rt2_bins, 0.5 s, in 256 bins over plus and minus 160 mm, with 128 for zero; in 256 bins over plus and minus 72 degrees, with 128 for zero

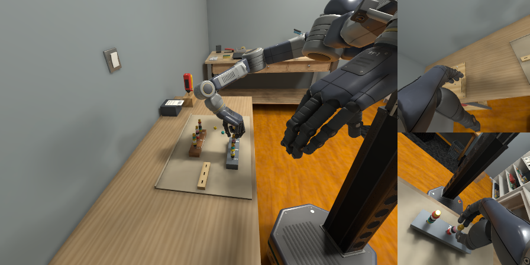R 450 -214 923, 0 0 -100, -92 38 0, 17, tips 14 31 124, 24 63 125, 6 62 125, -10 40 66, -22 39 60. L 443 229 1207, 0 0 -100, -100 0 0, 96, tips 15 12 123, 21 -106 124, 4 -106 125, -13 -107 122, -28 -104 102. Base. Camera 669 457 1402, -9 -83 -55, -98 15 -8

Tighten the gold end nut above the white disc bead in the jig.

0 128 129 128 129 128 158 249 129 134 128 128 122 128 128 121 128 128 128 128 128 128 128 128 129 128 128 128 128 0 128 128 128 128 128 128 128 128 128 128 128 128 128 128 128 128 128 128
